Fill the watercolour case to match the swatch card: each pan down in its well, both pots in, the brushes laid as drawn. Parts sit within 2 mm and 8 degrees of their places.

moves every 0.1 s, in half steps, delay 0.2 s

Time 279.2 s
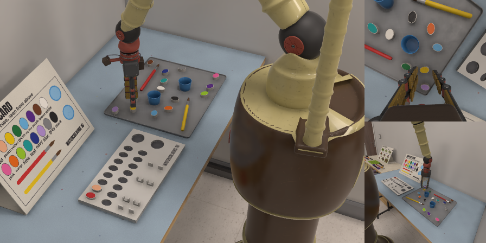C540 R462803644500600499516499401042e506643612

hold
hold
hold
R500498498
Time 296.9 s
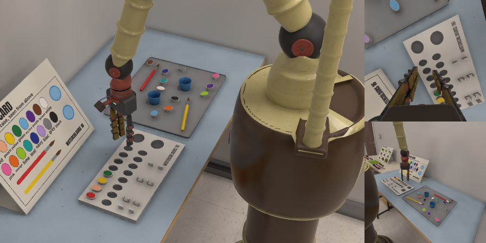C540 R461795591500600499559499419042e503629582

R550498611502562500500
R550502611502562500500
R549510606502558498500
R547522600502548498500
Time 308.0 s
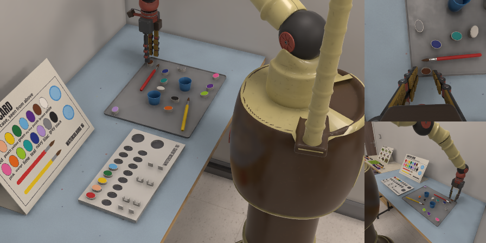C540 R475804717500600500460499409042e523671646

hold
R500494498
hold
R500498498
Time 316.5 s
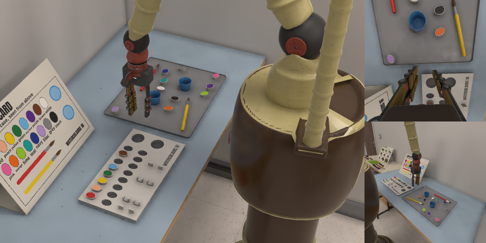C540 R471796626500600499592500460042e511631602

R539498616502496498500
R539502616
R537504614
R536514603502498500500
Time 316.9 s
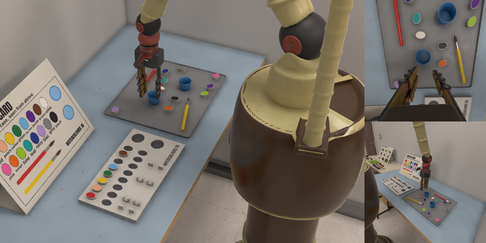C540 R480796652500600499592500462042e518634617

R530526592
R522530562
R510528529
R502518509
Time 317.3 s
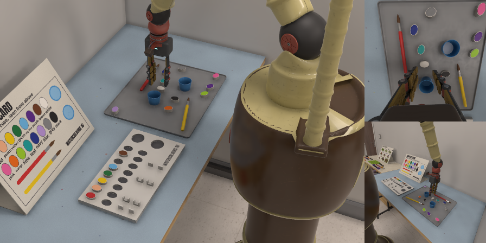C540 R486801671499600498593500463042e523642629

hold
hold
hold
hold
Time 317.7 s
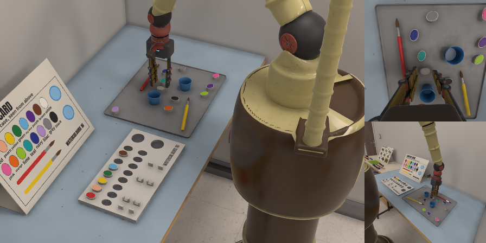C540 R486804672500600499593500463042e523644630

R502498498
hold
R501496494
R501496494
hold
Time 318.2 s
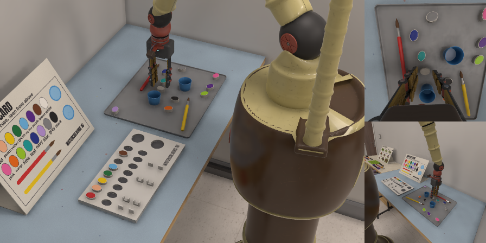C540 R487804672500600499593500463042e523644630

hold
R502508498
R502520500500502500484
R502522500
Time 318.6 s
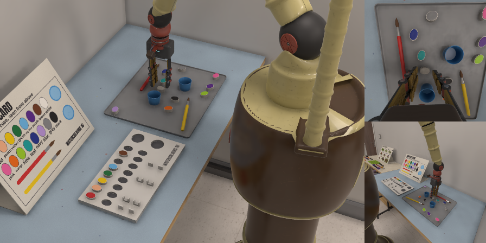C540 R486804672500600500593500463042e523645630

R500514500502502500500
R501506496
hold
hold
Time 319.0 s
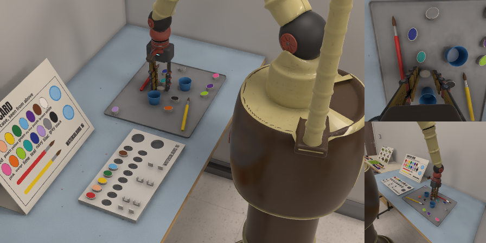C540 R487809672500600500592500461034e522649631

hold
hold
hold
hold
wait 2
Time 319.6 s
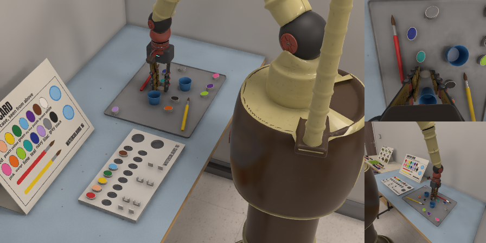C540 R486809672500600500592500461030e522649631

R500494498
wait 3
R502482498
R501464494
R496444479
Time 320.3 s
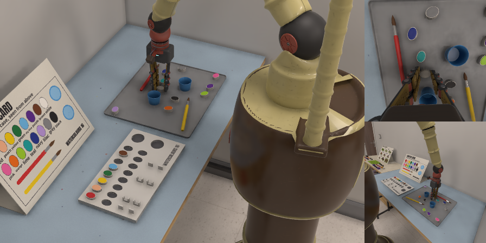C540 R486809672500600500592500461030e522647630

R489438455
R478446422
R470464391
R464480378498502500500
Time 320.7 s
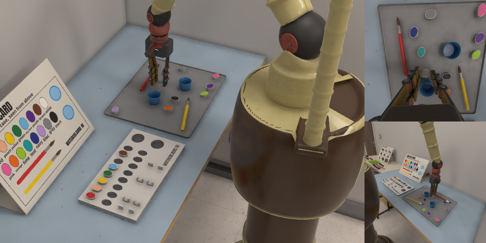C540 R484797666499600501592501461030e522636623

R463490376498504500500
R465496376
R464498378
R465498376498502502500
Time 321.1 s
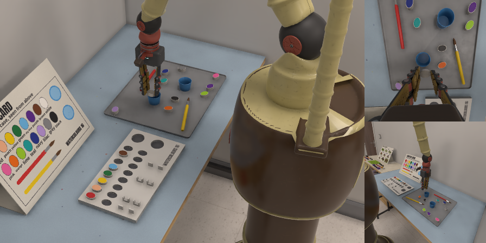C540 R476794640500600501592500460030e514630608

R463498376
R463502376498502500500
R465508376498502500500
R468520387498502502500
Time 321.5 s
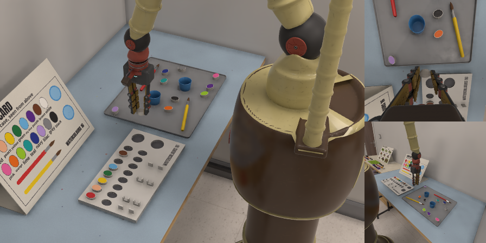C540 R468794614500600501591500459030e507629591

R473530406498502502500
R482534441
R493530474
R499518494
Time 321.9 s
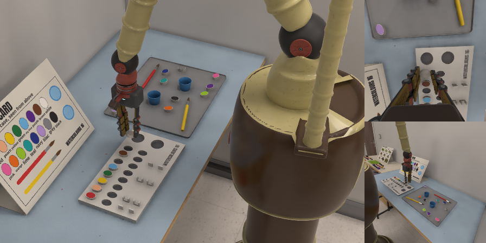C540 R461799591501600501591500458030e500633579

hold
hold
hold
hold
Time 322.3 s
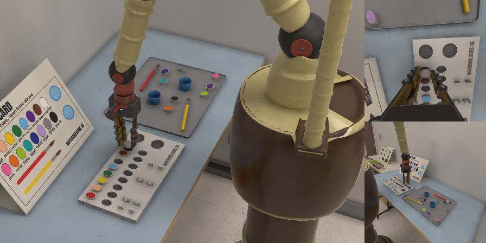C540 R461803589500600500591500458030e499635579

hold
R501498504
hold
hold
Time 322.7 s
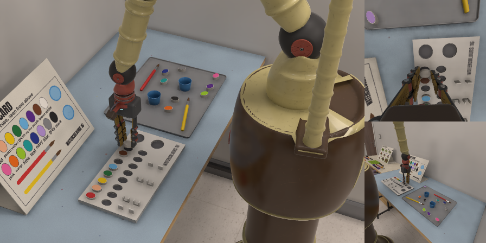C540 R461803589500600500591500458030e499636579

hold
R502506502
R502514502
R502516502
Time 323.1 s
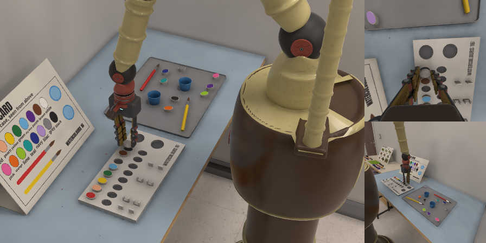C540 R461804590500600500591500458030e499636579

R502512500
R502508500
R502506500
hold
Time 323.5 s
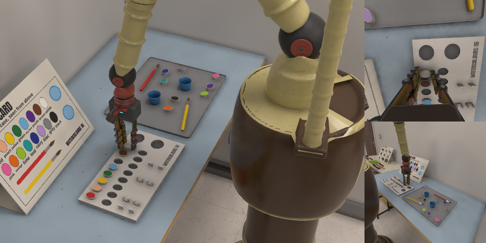C540 R461807590500600500591500458030e498639580

hold
hold
R502498500500500500512
hold
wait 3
